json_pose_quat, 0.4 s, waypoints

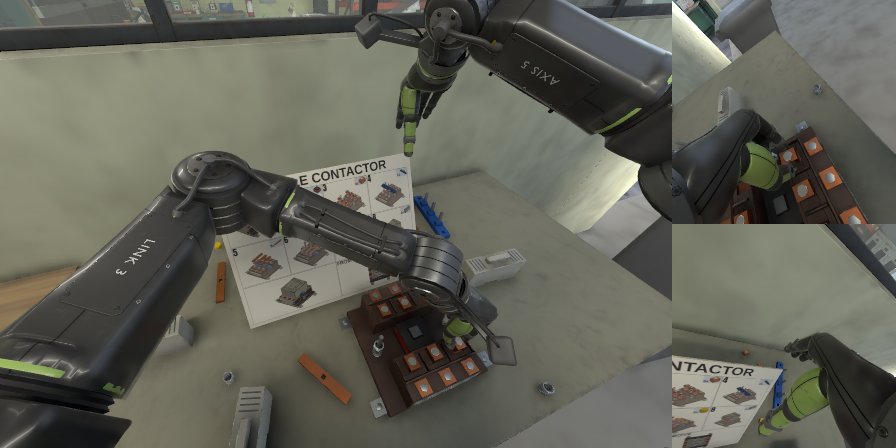R 580 -83 325, 0 0 -100, 100 0 0, 96, tips 15 -12 123, 21 106 124, 4 106 125, -13 107 122, -28 104 102. L 301 -192 82, -15 1 -99, -41 91 8, 6, tips 16 -32 124, 16 -59 125, 6 -45 63, -10 -43 55, -22 -42 51. Base. Camera 106 6 538, 71 7 -70, 9 -100 0
{"right": {"position": [0.580, -0.083, 0.325], "rotation": [0.001, -0.707, -0.707, 0.001], "gripper": 0.096, "thumb": [0.015, -0.012, 0.123], "index": [0.021, 0.106, 0.124], "middle": [0.004, 0.106, 0.125], "ring": [-0.013, 0.107, 0.122], "little": [-0.028, 0.104, 0.102]}, "left": {"position": [0.301, -0.192, 0.082], "rotation": [0.074, 0.215, -0.974, -0.023], "gripper": 0.006, "thumb": [0.016, -0.032, 0.124], "index": [0.016, -0.059, 0.125], "middle": [0.006, -0.045, 0.063], "ring": [-0.010, -0.043, 0.055], "little": [-0.022, -0.042, 0.051]}, "base": [0.000, 0.000, 0.000]}

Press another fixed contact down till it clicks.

{"right": {"rotation": [0.000, -0.707, -0.707, 0.001]}, "left": {"position": [0.299, -0.195, 0.080], "rotation": [0.064, 0.216, -0.974, -0.033], "gripper": 0.000, "thumb": [0.017, -0.044, 0.120], "index": [0.018, -0.048, 0.121], "middle": [0.006, -0.044, 0.063], "ring": [-0.010, -0.042, 0.056]}, "base": [0.000, 0.000, -0.001]}
